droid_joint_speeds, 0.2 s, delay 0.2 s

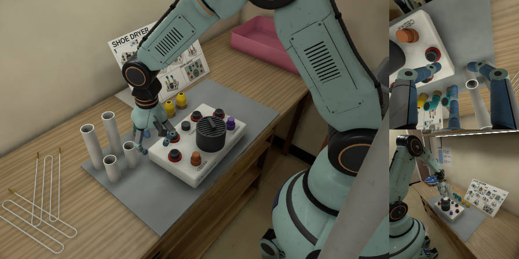R joints -19 27 106 -2 42 -17, 450 163 147, 0 1 -100, 78 62 1, 58, tips 0 -37 147, 33 18 146, -32 18 147. Torso joints 306. Base. Camera 2 531 756, 44 -56 -70, -78 -62 1

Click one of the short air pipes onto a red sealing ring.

[-0.19, 0.48, -0.89, -0.02, 0.45, 0.63, 0.59, 0.000, 0.000, 0.000, 0.000, 0.000, 0.000, 0.000, 0.000, 0.000, 0.000, 0.000, 0.000, 0.00]
